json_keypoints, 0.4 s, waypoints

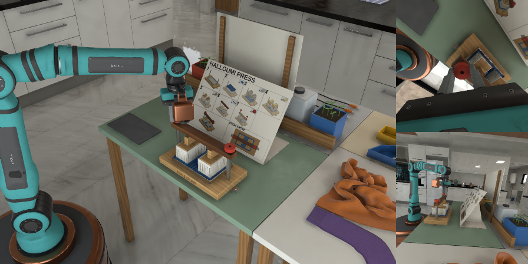R 647 -102 180, 0 0 -100, 98 -19 0, 34. Camera 242 -1135 913, 35 73 -59, 90 -43 0
{"arm": {"points": [647.2, -102.3, 300.1, 620.8, -97.0, 180.0, 674.2, -107.4, 180.1]}}

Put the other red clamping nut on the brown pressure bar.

{"arm": {"points": [646.6, -100.4, 298.4, 620.2, -78.2, 178.4, 673.3, -122.8, 178.5]}}
